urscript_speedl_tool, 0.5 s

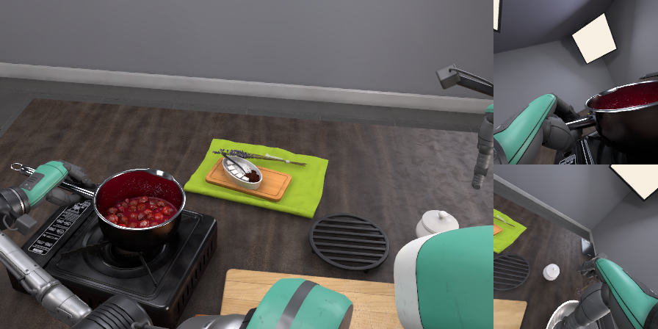R 403 481 680, 0 100 0, 44 0 90, 96, tips 15 -12 123, 21 106 124, 4 106 125, -13 107 122, -28 104 102. L -286 668 795, 54 70 47, -26 67 -70, 0, tips 15 -41 122, 22 -50 124, 5 -47 122, -12 -48 122, -27 -50 109. Camera 831, 2 59 80, 100 -4 0

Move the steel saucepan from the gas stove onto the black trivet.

speedl(in_tool([0.000, 0.000, 0.000, 0.00, 0.00, 0.00]), a=5) # right
rq_move(0) # right
set_thumb([0.000, 0.000, 0.000]) # right
set_index([0.000, 0.000, 0.000]) # right
set_middle([0.000, 0.000, 0.000]) # right
set_ring([0.000, 0.000, 0.000]) # right
set_little([0.000, 0.000, 0.000]) # right
speedl(in_tool([0.010, -0.028, -0.029, 0.01, 0.02, -0.01]), a=5) # left
rq_move(255) # left
set_thumb([0.000, 0.000, 0.000]) # left
set_index([0.000, -0.003, 0.003]) # left
set_middle([0.000, 0.000, 0.000]) # left
set_ring([0.000, 0.000, 0.000]) # left
set_little([0.000, 0.000, 0.000]) # left
